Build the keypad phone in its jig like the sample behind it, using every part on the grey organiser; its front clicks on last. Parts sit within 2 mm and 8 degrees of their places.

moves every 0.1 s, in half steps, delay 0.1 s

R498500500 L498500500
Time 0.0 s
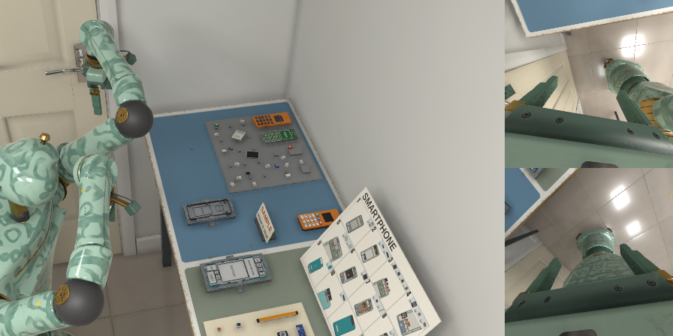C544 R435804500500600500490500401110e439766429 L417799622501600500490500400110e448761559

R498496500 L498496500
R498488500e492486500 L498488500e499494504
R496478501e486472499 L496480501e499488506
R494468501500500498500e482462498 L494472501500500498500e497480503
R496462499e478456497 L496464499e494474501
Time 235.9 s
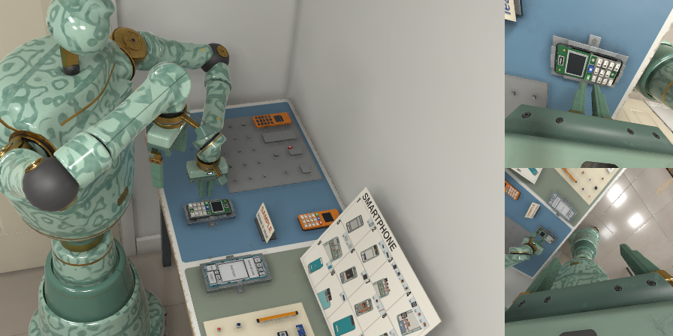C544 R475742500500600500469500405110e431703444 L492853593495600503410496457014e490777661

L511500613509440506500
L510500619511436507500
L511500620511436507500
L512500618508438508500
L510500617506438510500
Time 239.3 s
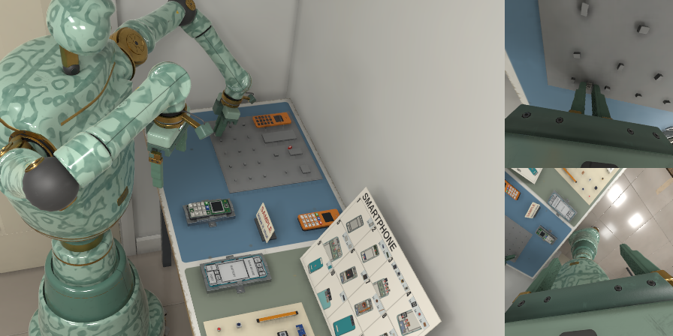C544 R475742500500600500469500405110e431703444 L498864668472595490531499405012e466758684

hold
L500500500500498500495
hold
hold
hold
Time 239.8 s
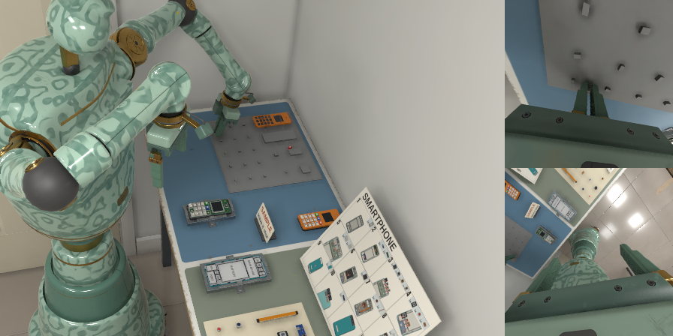C544 R475742500500600500469500405110e431703444 L498864668472595490532499405007e466758684

L500500500500500500497
hold
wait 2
L500492500
L500484498500502500500
L497476493500512498500
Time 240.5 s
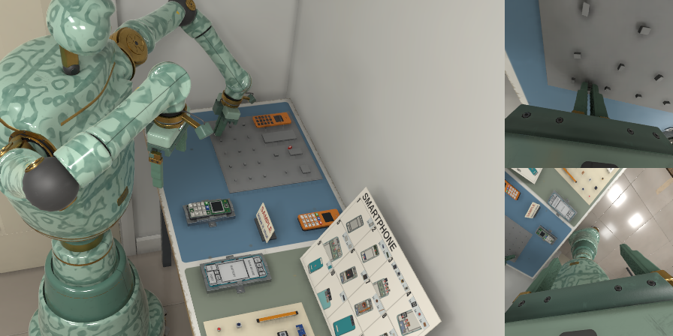C544 R475742500500600500469500405110e431703444 L498863668472595490531499405007e466757684

L495470487498526498500
L494464474498544498500
L494462462499564496500
L493472451497580495500
L490484444495592497500
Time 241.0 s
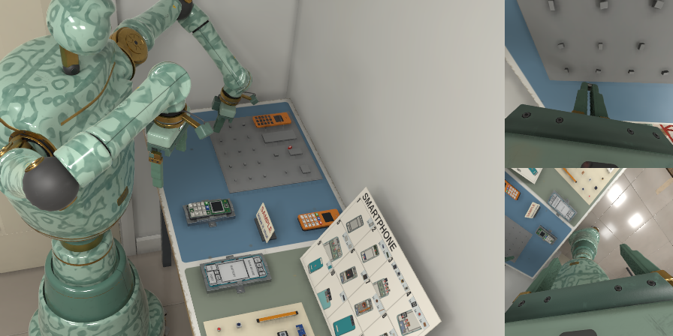C544 R475742500500600500469500405110e431703445 L497854661473596501490498400007e464753685

L491492440495598497500
L493498441495598497500
L494500439492598498500
L492500437492598500500
L492500439493596503500e526520485
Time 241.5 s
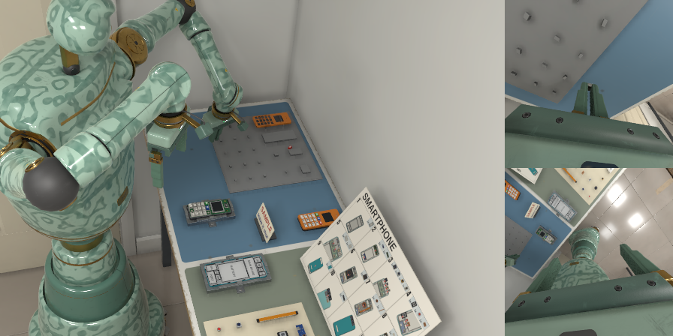C544 R475742500500600500469500405110e431703445 L494853643486598516409494458007e468758683

L492500439493596503500
L494500437493596505500
L490500436495598505500
L490500436495596505500
L490500436496596507500
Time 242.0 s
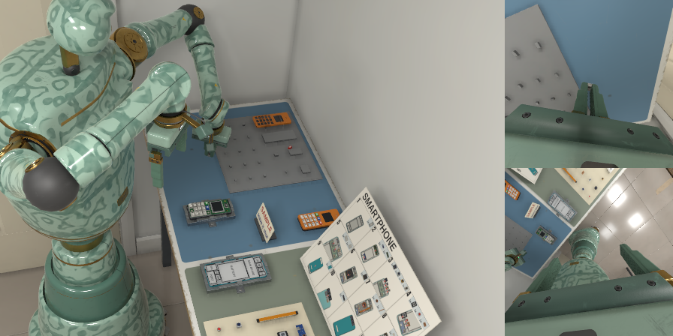C544 R475742500500600500469500405110e431703445 L492853627498598517409491541007e475765678

L492500437498598508500
L492500437498596508500
L490500436501596506500
L488500436503598507500e537526457
L490498436503598507500
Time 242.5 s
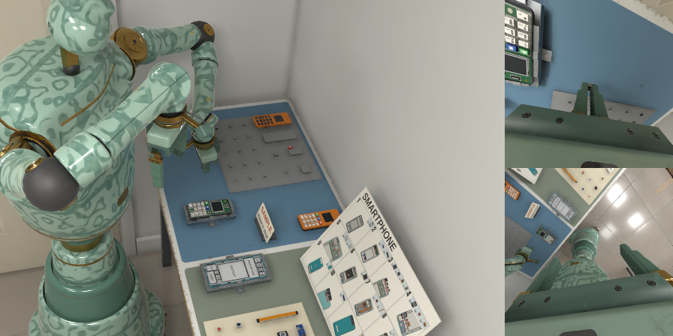C544 R475742500500600500469500405110e431703445 L490853610506599514481487597007e484774668

L492498437503596507500
L490500436507596506500
L491500434507598504500
L490498436507598504500
L492498439506594501500
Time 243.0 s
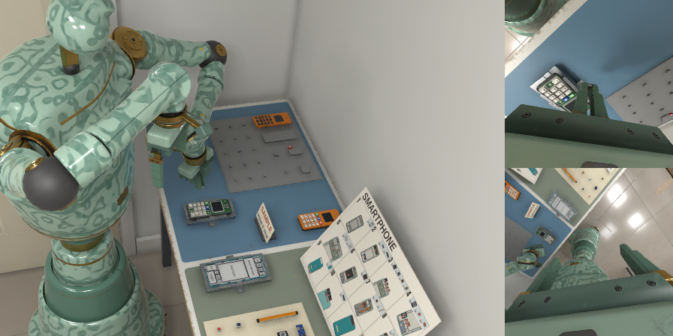C544 R475742500500600500469500405110e431703444 L487853590513599510575483564007e494780653

L491500449506578501500
L494500462504558499500
L496504474502538498500
L497508485500522500500
L497508493500510500500
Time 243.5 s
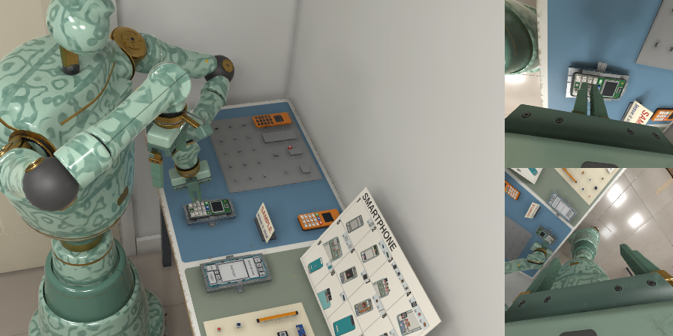C544 R475742500500600500469500405110e431703444 L486854580518598505596482519007e497783644

L498506498500504500500
L500502500500502500500
hold
hold
hold
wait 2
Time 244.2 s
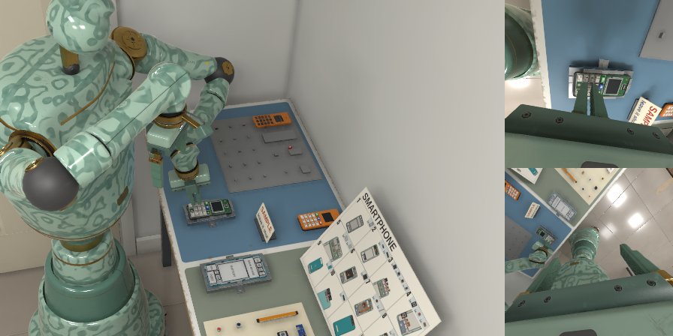C544 R475742500500600500469500405110e431703444 L486855580518598505597482517007e497784644

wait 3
L491502494
L484504488
L485506486
L488508489
L493506494
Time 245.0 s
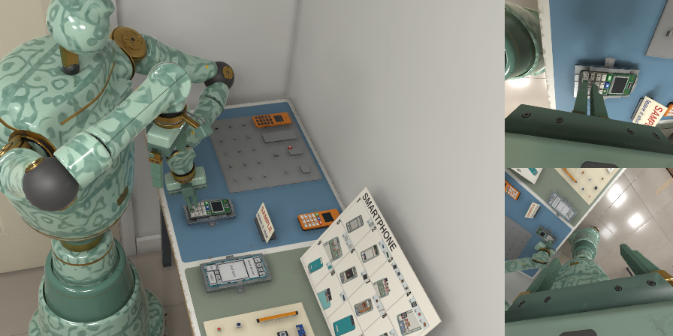C544 R475742500500600500469500405110e431703444 L483857577518598505597481517007e498786640

L496504499
L498506500
L498508500
L500508500
L500506500
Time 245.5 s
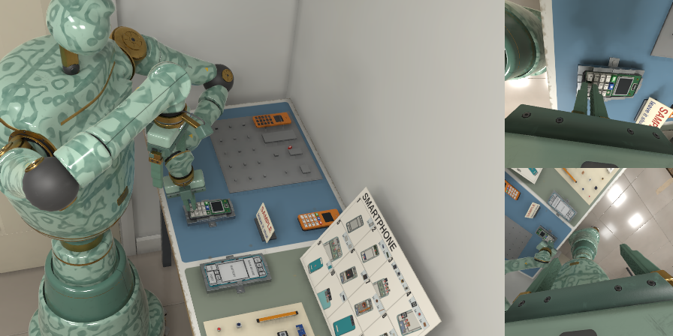C544 R475742500500600500469500405110e431703444 L482859577518598505597482517007e497787640

hold
L500500500
L498500500
hold
L498500500499500504500
L498500500498498510500
L498500500496494516500
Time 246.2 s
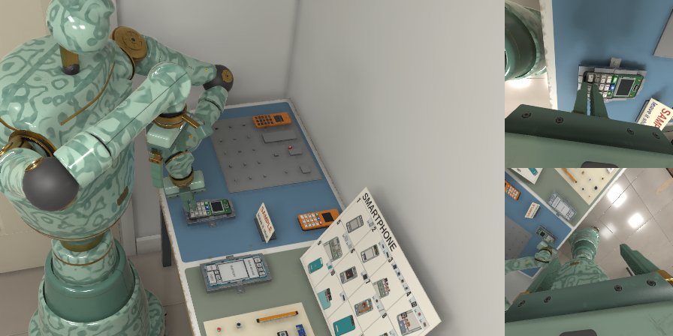C544 R475742500500600500469500405110e431703444 L482859577515599505597484518007e497787640

L500500500496494518500
L500500500496496516500
L500500498498496510500
hold
hold
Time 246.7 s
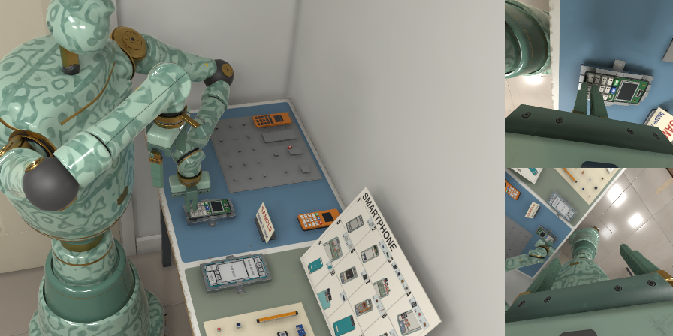C544 R475742500500600500469500405110e431703444 L482859576503600503597497522007e497785643

hold
L498500500500500500506
hold
hold
hold
hold
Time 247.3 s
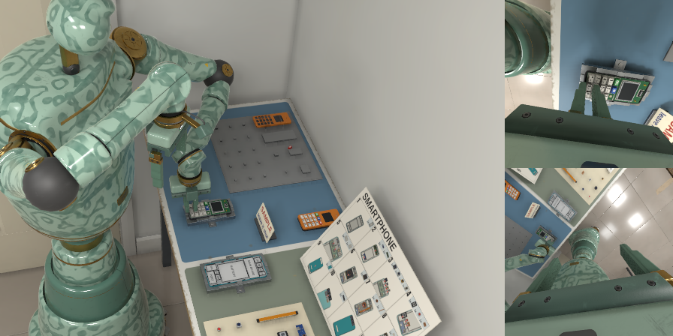C544 R475742500500600500469500405110e431703444 L482859576503600503597497522013e497785643

hold
L500492500
L502484500
L505476503498500502500
L511472507
L520482511497500503500
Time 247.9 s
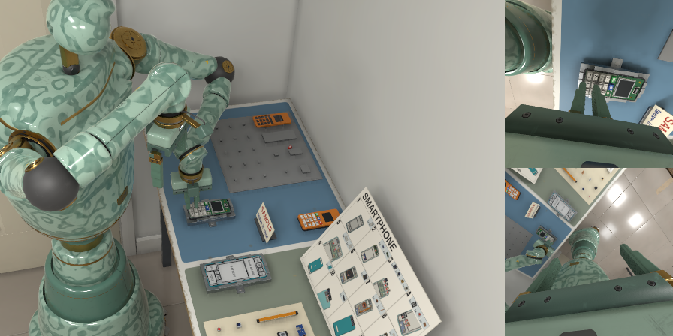C544 R475742500500600500469500405110e431703444 L484854577502600501597498522013e498782645

L524496514497500503487
L518504510499500504500
L511508507
L505508503
L502506502
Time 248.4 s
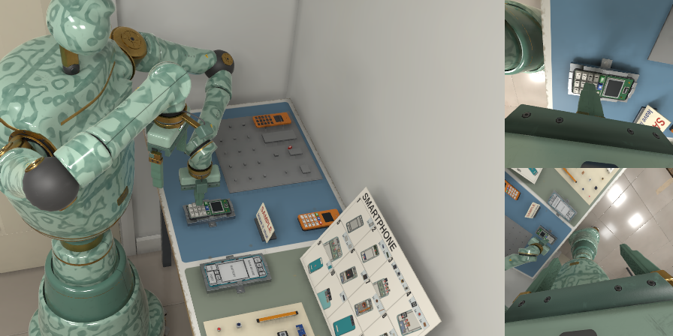C544 R475742500500600500469500405110e431703444 L488856579499600500598501522000e497780648

hold
hold
hold
L500508500
L500516502
L498514502
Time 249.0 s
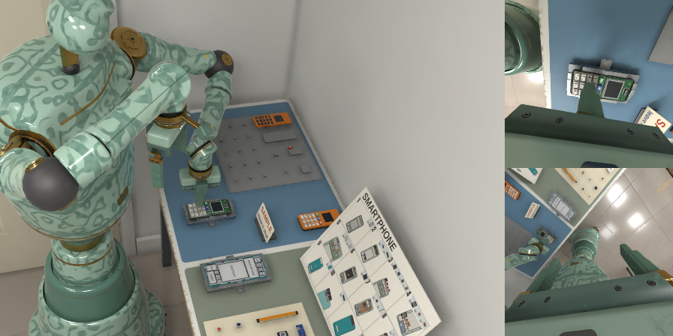C544 R475742500500600500469500405110e431703444 L488858580499600500597501522000e496781648

L498508500
L500506500
L500504500
L500502498
hold
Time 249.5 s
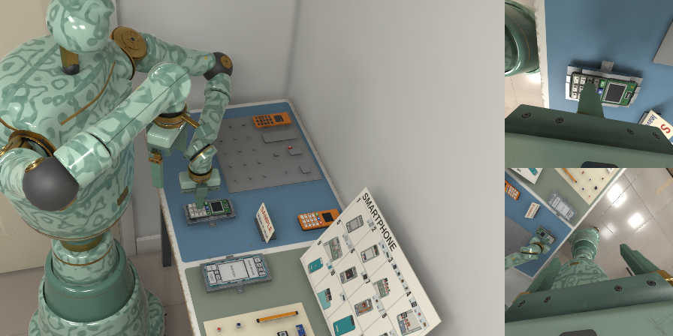C544 R475742500500600500469500405110e431703444 L488859579499600500597501522000e496782648

L501500496
hold
L501500496
L499500496
L499500496
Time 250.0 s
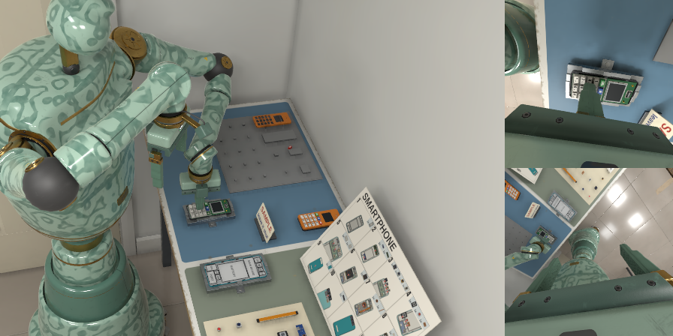C544 R475742500500600500469500405110e431703444 L488859579499600500597501522000e496782647

L501500496
L501500496
hold
L500500498
L501500496
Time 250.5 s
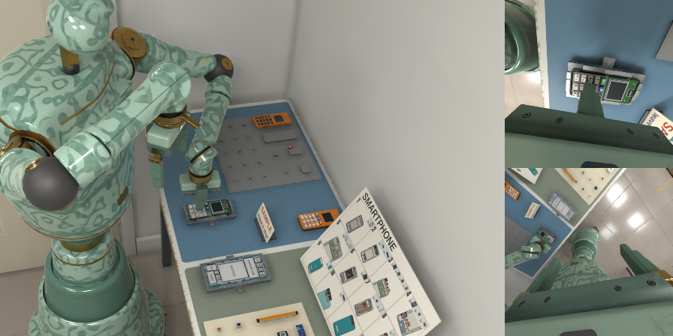C544 R475742500500600500469500405110e431703444 L488860578499600500597501522000e497783646

hold
L500498500
L500494500
L500490502
L499490506
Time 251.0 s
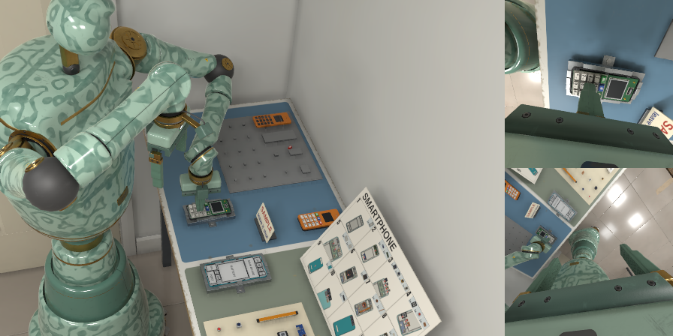C544 R475742500500600500469500405110e431703444 L488858578499600500597501522000e497782646

L496490507
L495490513
L496492519
L495492521
L493494521
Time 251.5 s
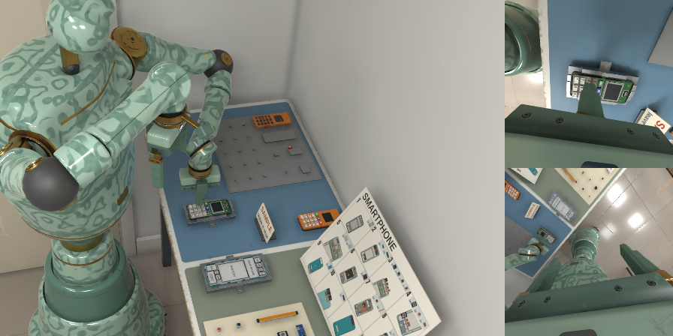C544 R475742500500600500469500405110e431703444 L487856582499600500597500522000e496780650

L494496517
L497498512
L499498506
hold
hold
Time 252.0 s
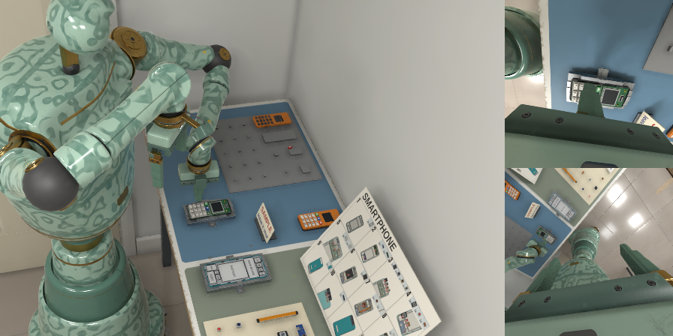C544 R475742500500600500469500405110e431703444 L487855584499600500597500522000e495779653

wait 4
L500494500
L502488502498498500500
L506488508498488500500
L515494516500474500500
L530498531500452500500
L543498545500430500527
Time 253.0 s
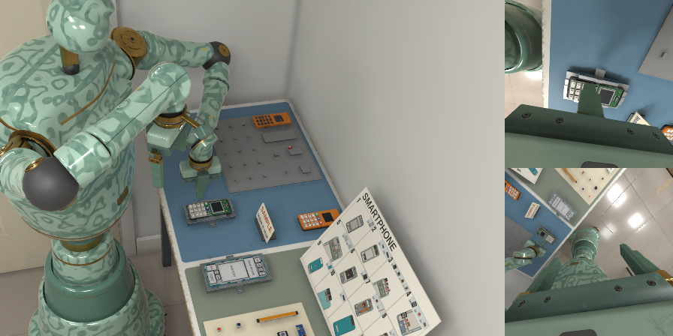C544 R475742500500600500469500405110e431703444 L491853588500600500590501543000e493776657

L552500557500412500500
L561500565500400500500
L564500568500396500500
L566500571500394500500
L564498570500394498500
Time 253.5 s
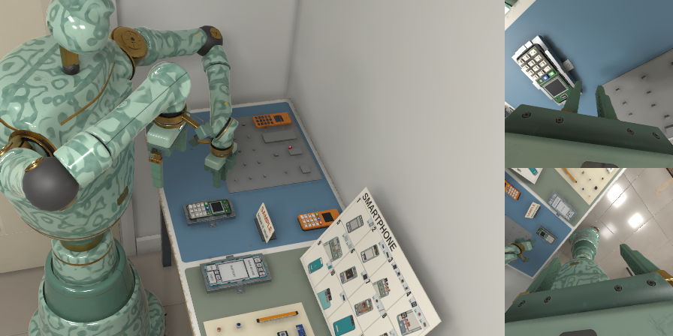C544 R475742500500600500469500405110e431703444 L505854604499600499528501596027e485769668

L562498568502396498500
L564500568502396500500
L566500569500396500500
L564498568500396498500
L562498568502394498500
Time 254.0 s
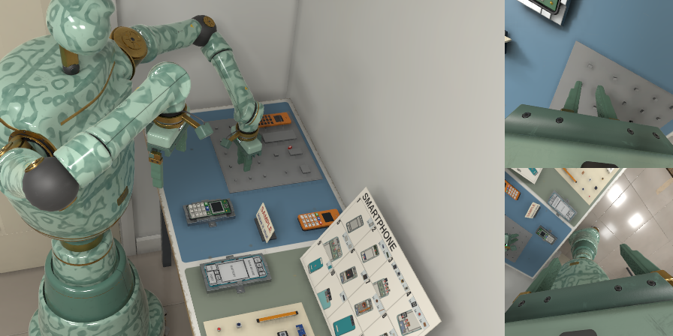C544 R475742500500600500469500405110e431703444 L526854625499600500426500567027e482766672

L564498568502396500500
L564498568500396500500e510496494
L564498568500394498500e512498491
L562500568500396498500e518500486
L561500565500398498500
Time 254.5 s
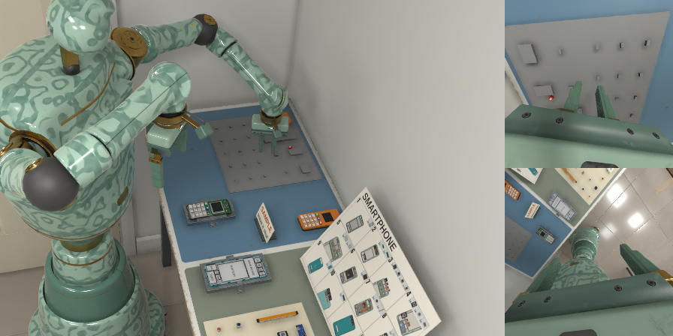C544 R475742500500600500469500405110e431703444 L543854643499600499404499472027e485765670

L561500563502400498500
L551510553502416500500
L540518542500436500500
L525518526500460498500
L511514515500478498500
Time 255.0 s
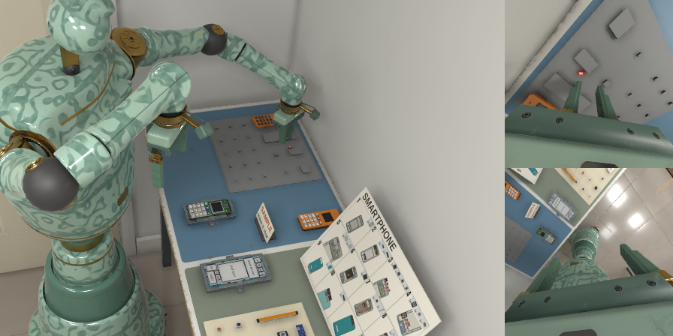C544 R475742500500600500469500405110e431703444 L556857657499600498446498416027e492770662

L505510507500488498500
L503506503
L500502500502500500500
hold
L500500500
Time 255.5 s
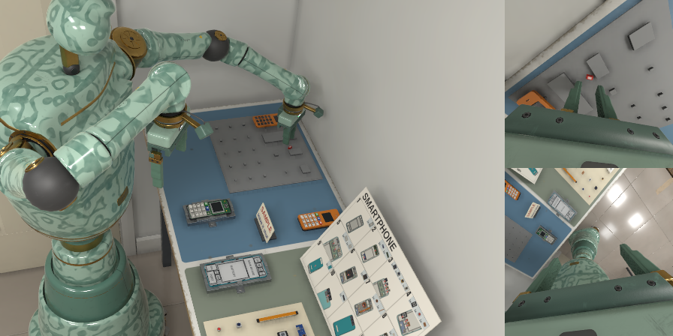C544 R475742500500600500469500405110e431703445 L557858658499600499451499413027e492771660

hold
hold
hold
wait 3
L498508500500500500490
L498518500
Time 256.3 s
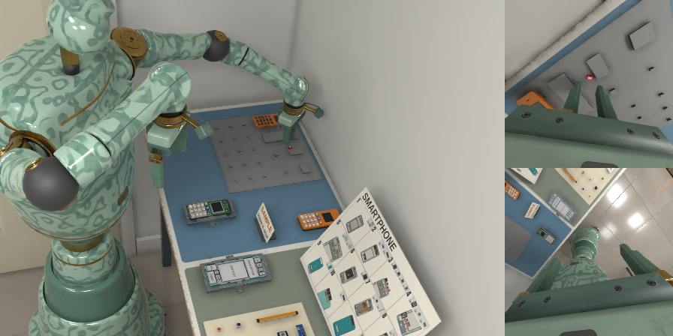C544 R475742500500600500469500405110e431703444 L557859658500600499451499413027e493772660

L500522500
L500522500500502500500
L500518500
L500512500
L498506500
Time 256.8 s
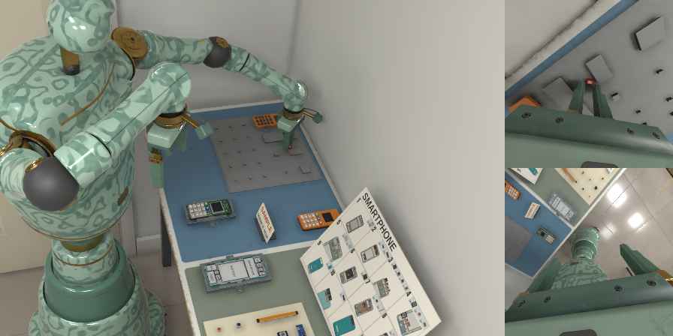C544 R475742500500600500469500405110e431703444 L557864658499600499450499413017e494776656

L498504500
hold
L500500500
L500498502500500498493
L500498500
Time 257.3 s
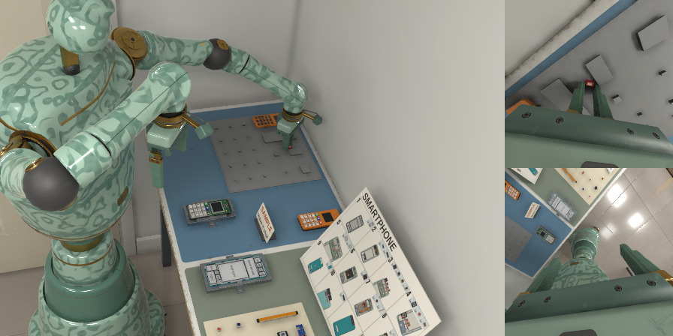C544 R475742500500600500469500405110e431703444 L557865658499600499450499413017e494776656

hold
hold
hold
hold
hold
L500500500500500500497
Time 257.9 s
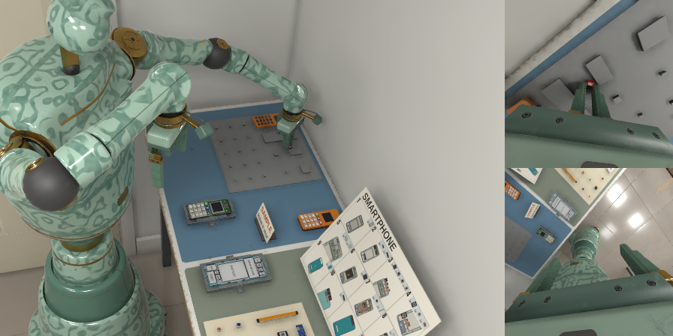C544 R475742500500600500469500405110e431703444 L557865658500600499450499413012e494776657

hold
hold
L498492500
L496484499500498500500
L492476492500494500500
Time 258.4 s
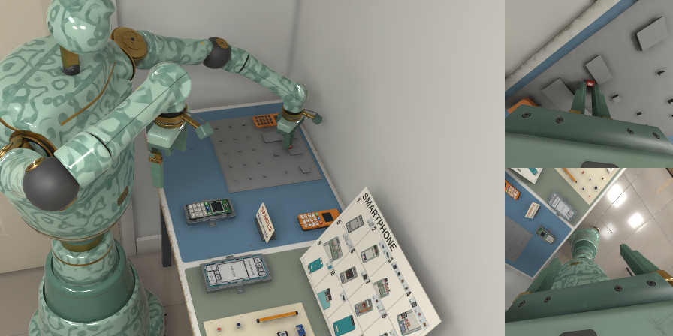C544 R475742500500600500469500405110e431703444 L557863657500600499451499413012e493775658

L482470481500488500500
L467464466498478500500
L452462452498468500500
L438470439500460502500
L430484429500454502500e479472528
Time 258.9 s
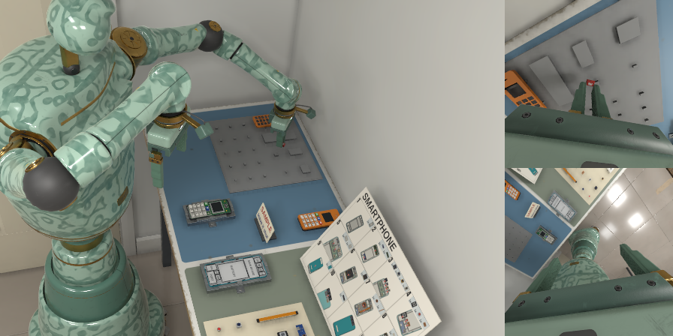C544 R475742500500600500469500405110e431703444 L545855645500600499477500403012e486766669

L427512426500452502500
L431534427498454502500
L440536439498462502500
L454528452500470500500
L470520469500480500500
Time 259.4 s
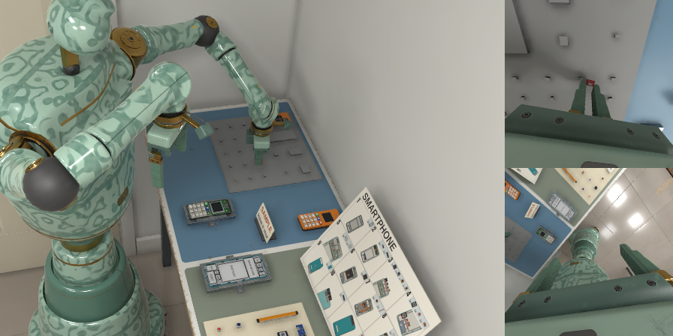C544 R475742500500600500469500405110e431703445 L529862628500600500513500401012e485767670

L483514484500488502500
L492510492
L497506495498498500500
hold
hold
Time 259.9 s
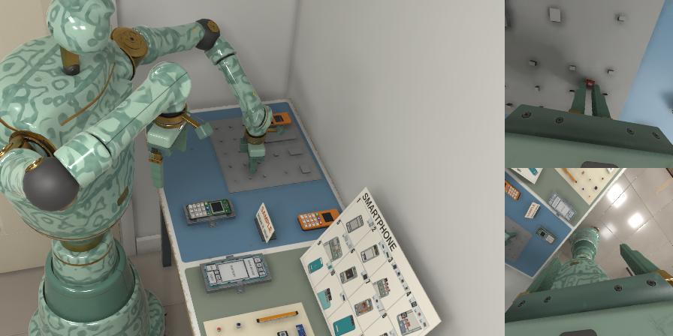C544 R475742500500600500469500405110e431703445 L527864627500600499518499402012e485768669

L498502502
L498506502
hold
L500502500
hold
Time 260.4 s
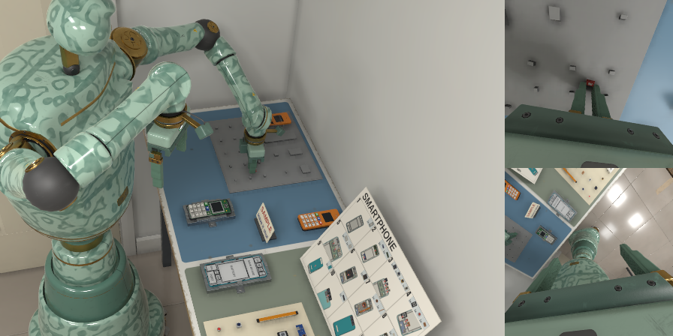C544 R475742500500600500469500405110e431703445 L527865627500600499517499402012e485768669

L500500500500500500506
hold
hold
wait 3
L500492500
L500484500500502500500
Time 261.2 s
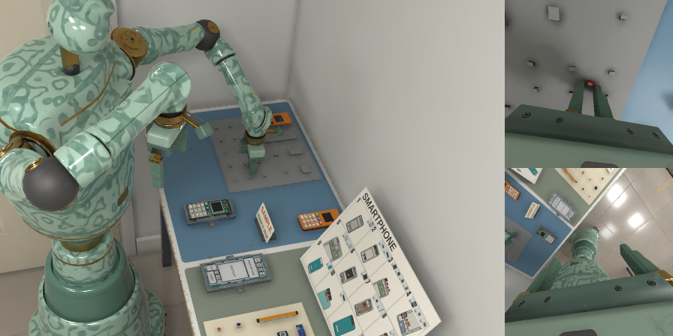C544 R475742500500600500469500405110e431703445 L527864627500600499517499402018e485768669

L498476500502510502500
L498470498501520504500
L501464496501538506500
L501462496500556510504
L501468496503572515500
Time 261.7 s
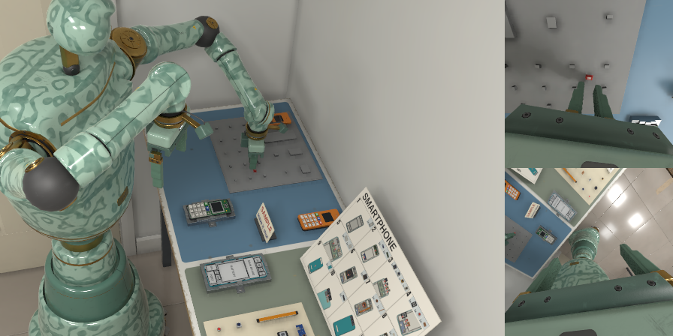C544 R475742500500600500469500405110e431703445 L527857626496600500495500400018e485765670

L501480496505582515500
L505490497507586514500e527500473
L505496497511586513500
L505498497514584511500
L504500499512580509500
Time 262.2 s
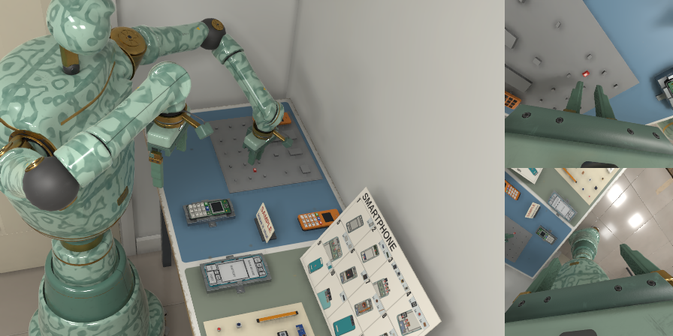C544 R475742500500600500469500405110e431703444 L528853625487598514425500434022e491766664

L506508499511568507500
L504518499509552504500
L502518498508534502500
L502514500504520501500
L502508500502510500500
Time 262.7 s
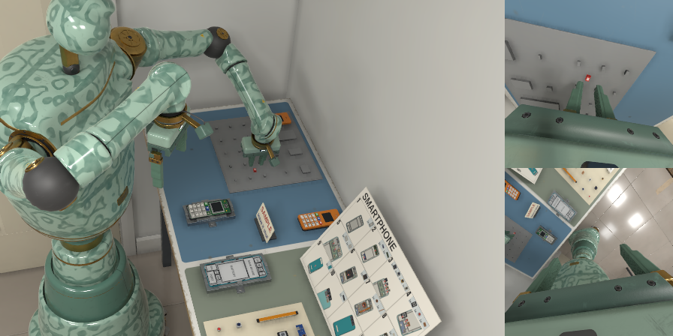C544 R475742500500600500469500405110e431703444 L530857625494596528402499479022e494769660

L500504500
L498502500
L498500500500500500500
L500500500
hold
hold
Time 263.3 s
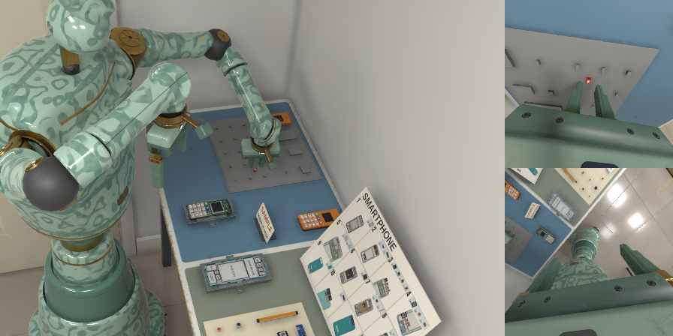C544 R475742500500600500469500405110e431703444 L530858625494596528402499482022e494770659

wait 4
L499508504500502500490
L499518506500504500500
L499522506500504500500
L499520506498504500500
L499516506
